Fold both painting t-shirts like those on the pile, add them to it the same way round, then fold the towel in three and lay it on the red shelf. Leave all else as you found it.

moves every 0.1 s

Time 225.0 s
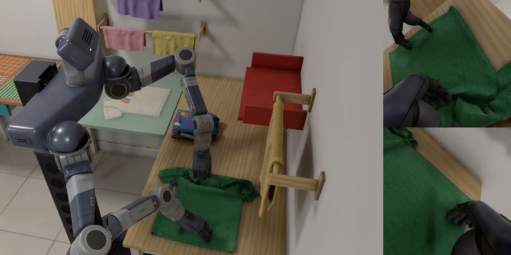C540 R504792439500600500599499485086t515497624i521597625m504597625r487597622l472598606e433720382 L509777506503593537507463592035t515478624i521429625m504428625r488427622l472426609e495689579

hold
hold
Rm499498501
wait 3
L498502498t500505500i500495500m500495500r500496500l500495500
L496505495
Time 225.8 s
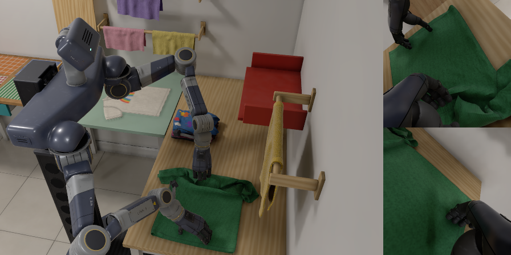C540 R504792439500600500599499485086t515497624i521597625m504597625r487597622l472598606e432720381 L508777506503593537507463592037t515479624i521428625m504427625r488427622l472425609e495689579

L496507494
L496508495
L496510495500499501500e503503493
Rt500501501 L497511496
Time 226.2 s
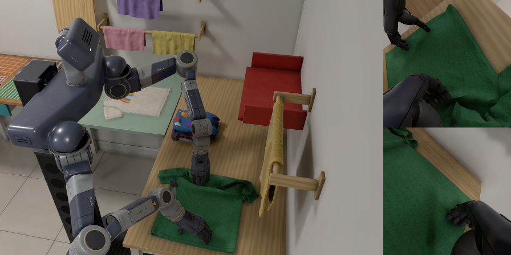C540 R504792439501600500599499485086t515497624i521597625m504597626r487597622l472598606e432720381 L507781503502593537507462592044t515483624i521424625m504423625r488424622l472421609e496691576

L497513498
Rm500498500 L498515500
Rt500499500i500499500m500499500r500498500l500498501 L499514502
Rt500504501i500497501r500495500l500496502 L499511505
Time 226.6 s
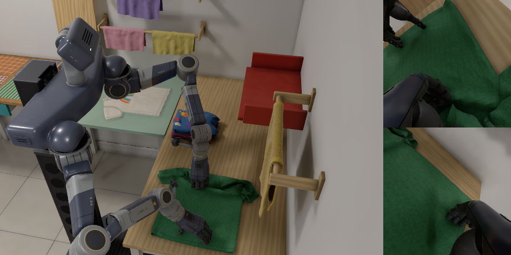C540 R504792439500600500599500485085t515497625i521597625m504597625r487597622l472597606e433720381 L506788503502593538507462592044t515483624i521424625m504423625r488424622l472421609e497694575

Rt500509501i500494501m500497500 L501507511
Rt500512501i500493501 L501503515
R499502499t500513501i499493501m500496501 L501500515e496498511
Rt500509500m500497500r500499500l500499501 L502500513e496496510
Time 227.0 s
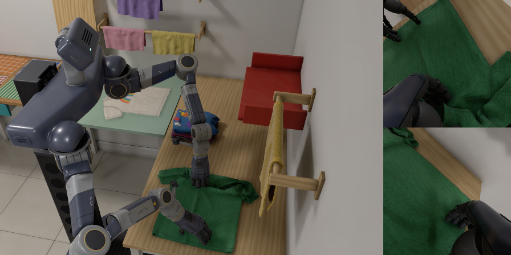C540 R504792439500600500599500484073t515505626i521591626m504595625r488592622l472594607e433720381 L507789508502593537507463593044t515483624i521424625m504423625r488424622l472421609e495695579

Rt500503500i500498500r500498500l500498501 L502500512
R499502499t500499499i500501499 L501500511
Rt500497499r500498500 L501499509
Rr500497500l500498501 L500500508m500501500
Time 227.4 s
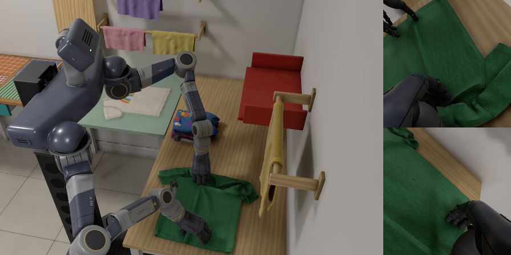C540 R504792439500600500599500484071t516506625i521591626m504593625r488591622l472592608e433720381 L508789513502593537507463593045t515483624i521424625m504422625r488424622l472421609e494695583

Ri500499500m500499501r500496500l500497501 L500500505m500502500
hold
Rt499498500 Lm500503500
Rm500499500 L499500501
Ri500501500 Lm500504500
Rt499498500 Lt500496500i500503500m500505500r500504500l500505500
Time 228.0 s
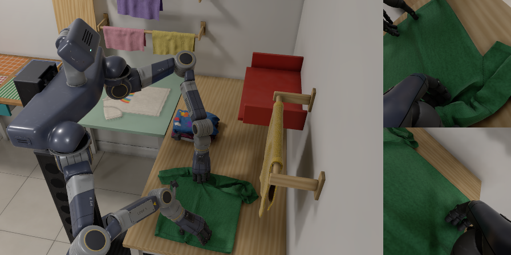C540 R504792439500600500599500484073t516503625i521590626m504593625r488587622l472589609e433720381 L508789514502593537507463593045t515483624i521424625m504423625r488424622l472421609e493695584

L500499501t500495500i500504500m500506500r500505500l500506500
L500497500i500504500r500505500l500506500
Rt499499499 L500497500t500496500i500504500m500506499r500505500l500506500
L499497499t500496500i500504500m500506500r500505500l500506500
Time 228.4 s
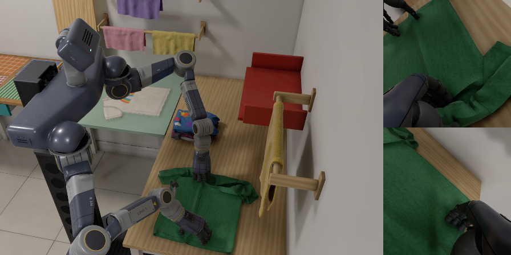C540 R504792439500600500599500484075t516502625i521591626m504593625r488587622l472589609e433720381 L508789514502593538507462592035t515478624i521428625m504429625r488430622l472428609e493694584

L499497499i500504500m500505500r500505500l500505500
Lt500496500i500504500m500505500r500505500l500505500
R499502500i500500499r500499500l500499500 L500499500t500496500i500504500m500505500r500505500l500505500
Lt500496500i500504500m500505500r500505500l500505500
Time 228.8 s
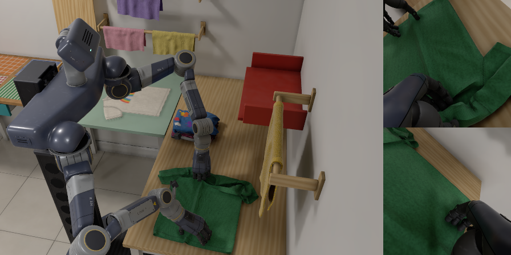C540 R504792439500600500599500484075t516502624i521591626m504593625r488587622l472588609e433720381 L508788514502593537507462592024t515474624i521433625m504435625r488436622l472435609e493694584

Rt499501500i500499500m500498500 Lt500496500i500504500m500505500r500505500l500505500
Rr500499500l500499500 Lt500496500i500504500m500505500r500505500l500505500
R498502499 Lt500496500i500504500m500505500r500505500l500505500
Ri500499500r500499500 Lt500495500i500504500m500505500r500505500l500505500
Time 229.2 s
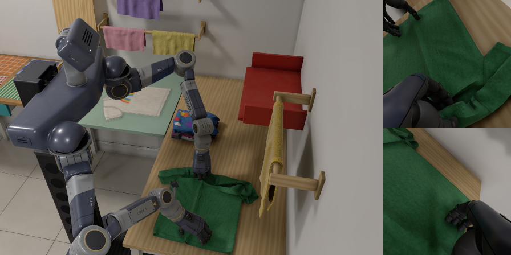C540 R504793439500600500599500484075t516502624i521591625m504592625r488585622l472587609e432720381 L508788514502593537507462592014t515469624i521438625m504442625r488442622l472441609e493694584

Lt500495500i500504500m500505500r500505500l500505500
R499502500 Lt500495500i500504500m500505500r500506500l500505500
Lt500495500i500504500m500505500r500506500l501505500
Lt500495500i500505500m500506500r500506500l501505500
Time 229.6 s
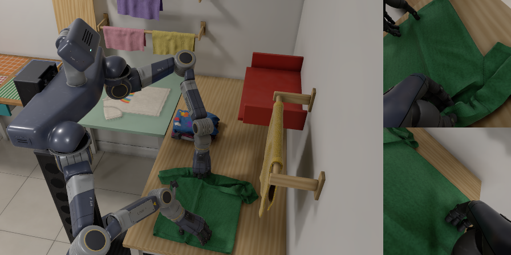C540 R504793439500600500599500484074t516502624i521590625m504592625r488585622l472587609e432720381 L508788514502593537507463592003t515463625i521443625m504448626r487449622l472448609e493694584

Ri500499500 Lt500495500i500505500m500506500
Lt500494500i500505500
Lt500493500i500506500
Lt500494499i500507499
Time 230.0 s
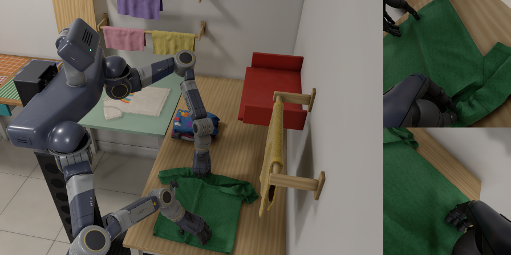C540 R504793439500600500599500484074t515502624i521590625m504592625r488585622l472587609e432720381 L508788514502593537507463592000t515462626i521446627m504450627r487453622l473451609e493694584

Lt500490497i499506498m500505498
Lt501476491i498512495m501508495
Lt503464483i498518491m501511493
Lt504461480i498521490m502512493
